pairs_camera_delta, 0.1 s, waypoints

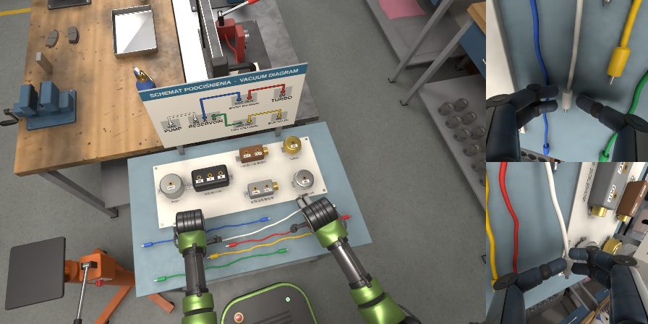R 214 155 1023, -10 -21 97, -45 -86 -23, 3, tips 0 -9 126, 12 10 131, -12 12 131. L -165 294 1037, -13 23 96, 19 96 -21, 23, tips 0 20 129, 12 -19 131, -12 -19 131. Base. Camera 1075, 0 -41 -91

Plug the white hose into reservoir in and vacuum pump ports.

R: position x=+1 y=+0 z=-1 grip=-3 thumb thumb_x=+0 thumb_y=+13 thumb_z=-8 index index_x=+0 index_y=-14 index_z=-9 middle middle_x=+0 middle_y=-14 middle_z=-8 | L: position x=+1 y=+2 z=+4 rotation rx=+0.0 ry=+0.2 rz=+0.0 thumb thumb_x=+0 thumb_y=+0 thumb_z=+0 index index_x=+0 index_y=-1 index_z=+0 middle middle_x=+0 middle_y=-1 middle_z=+0 | base forward=+0 left=+0 turn_left=+0.0
